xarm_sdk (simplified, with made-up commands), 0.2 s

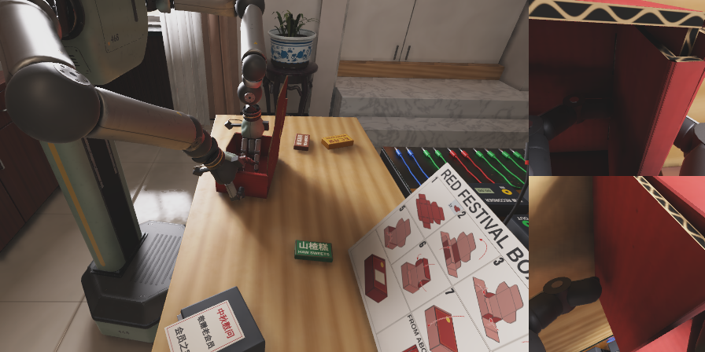R 468 -108 32, 42 40 -82, -14 92 38, 17, tips 0 -21 124, 23 79 144, 0 14 127, -23 78 145. L 464 117 11, 7 10 -99, 3 99 10, 5, tips 0 13 127, 23 -103 128, 0 -9 128, -23 -100 131. Base. Camera 619 -817 586, -10 81 -58, 99 15 3
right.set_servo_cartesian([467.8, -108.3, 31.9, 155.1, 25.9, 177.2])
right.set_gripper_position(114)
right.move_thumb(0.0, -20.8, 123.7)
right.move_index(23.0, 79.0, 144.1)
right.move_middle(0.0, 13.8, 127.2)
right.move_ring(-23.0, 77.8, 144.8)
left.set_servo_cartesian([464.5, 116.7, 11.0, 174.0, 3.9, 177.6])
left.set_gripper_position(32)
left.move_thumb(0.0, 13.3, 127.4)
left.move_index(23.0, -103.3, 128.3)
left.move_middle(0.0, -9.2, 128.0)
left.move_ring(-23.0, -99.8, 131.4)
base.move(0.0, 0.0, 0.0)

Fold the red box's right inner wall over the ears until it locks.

right.set_servo_cartesian([467.7, -107.7, 56.6, 157.1, 20.1, 177.4])
right.set_gripper_position(171)
right.move_thumb(0.0, -24.8, 126.7)
right.move_index(23.0, 89.0, 139.1)
right.move_middle(0.0, 21.8, 129.2)
right.move_ring(-23.0, 88.8, 138.8)
left.set_servo_cartesian([463.9, 119.5, -0.9, 171.0, 3.6, 177.4])
left.set_gripper_position(0)
left.move_thumb(0.0, 1.5, 122.0)
left.move_index(23.0, -97.5, 133.3)
left.move_middle(0.0, 7.5, 118.8)
left.move_ring(-23.0, -92.5, 137.1)
base.move(0.1, 0.1, 0.0)
